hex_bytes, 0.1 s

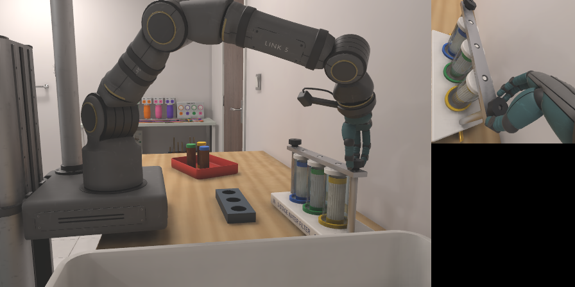R 273 145 671, 0 100 -1, 64 0 77, 38, tips 13 14 104, 20 64 105, 5 64 105. Base. Camera 328, 0 16 99, 100 0 0

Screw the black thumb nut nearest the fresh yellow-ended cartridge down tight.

80080080080180175D8A8800800800800800800800800800800800800
